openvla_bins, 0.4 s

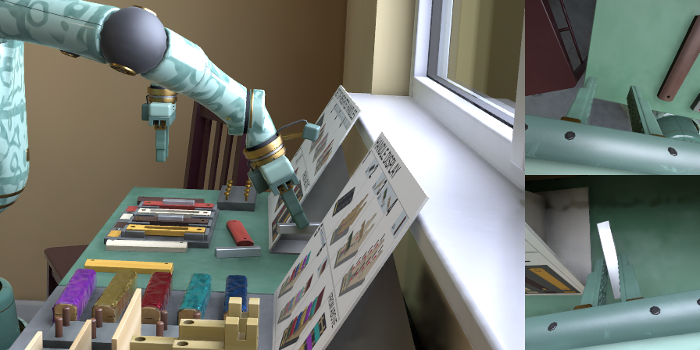R 64 76 1501, 44 86 26, 16 21 -96, 15. L -227 -47 1979, -4 98 21, -1 21 -98, 40. Camera 460, 4 -98 -21

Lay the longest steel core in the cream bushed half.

70 115 125 128 138 130 0 128 128 128 128 128 128 92
